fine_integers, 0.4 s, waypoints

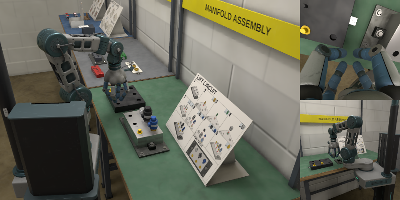R 342 -180 1005, -2 0 -100, -98 22 2, 26, tips 0 -23 157, 22 0 157, 0 22 157, -23 0 158. Base. Camera -922 -248 1701, 87 -7 -49, -7 -100 1
34216,-17987,100546,19582,-24395,-145,2606,0,-2266,15732,2231,0,15716,0,2240,15700,-2273,0,15757,0,0,0

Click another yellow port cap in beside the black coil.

47450,-16326,98356,21863,-22583,-30,2608,0,-2304,15734,2287,0,15708,0,2248,15696,-2355,0,15767,4,-4,3
